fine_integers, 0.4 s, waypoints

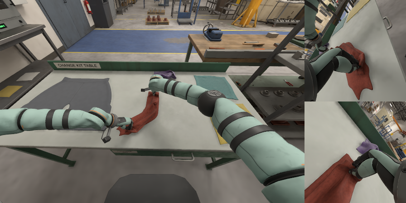R 669 -10 226, 0 -1 -100, 100 -2 0, 1, tips 13 31 104, 18 44 105, 4 45 104. L 395 134 226, 0 0 -100, -55 84 0, 0, tips 12 -43 102, 19 -43 105, 3 -45 105. Base. Head 0 42. Camera 142 2 750, 65 0 -76, 0 -100 0
66875,-1003,22644,22368,21995,-46,95,1315,3119,10374,1761,4447,10544,415,4499,10387,39474,13411,22603,8945,-30109,-1,0,1185,-4337,10204,1859,-4257,10473,300,-4516,10476,0,0,0,12,7313

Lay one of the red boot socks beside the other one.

66879,-999,22639,22367,21996,-39,3636,1264,1534,10427,1775,6369,10530,349,6292,10486,39477,13409,22600,8946,-30110,-13,3642,1301,-1523,10472,1748,-6320,10513,324,-6426,10533,2,-10,0,-16,7314
